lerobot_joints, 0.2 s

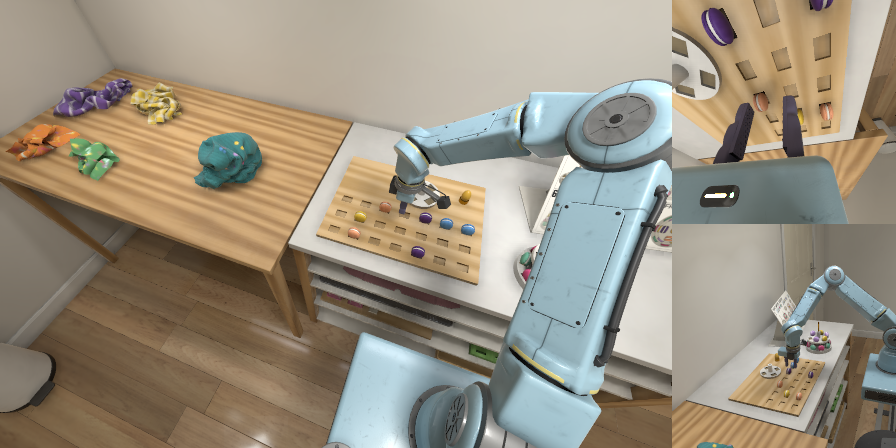R joints 8 48 49 107 -65 59 -36, 512 202 115, 0 -4 -100, -100 6 0, 36. Torso joints 535. Base. Camera 8 209 712, 54 20 -82, 34 -94 0
{"j1.pos": 8.1, "j2.pos": 47.7, "j3.pos": 48.8, "j4.pos": 106.6, "j5.pos": -64.7, "j6.pos": 59.4, "j7.pos": -36.2, "grip.pos": 50, "t1.pos": 535.4, "forward.pos": 0.0, "left.pos": 0.0, "turn_left.pos": 0.0}

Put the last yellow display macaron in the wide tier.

{"j1.pos": 1.2, "j2.pos": 50.8, "j3.pos": 48.5, "j4.pos": 102.9, "j5.pos": -65.2, "j6.pos": 59.3, "j7.pos": -34.2, "grip.pos": 50, "t1.pos": 535.3, "forward.pos": 0.0, "left.pos": -0.2, "turn_left.pos": 0.0}
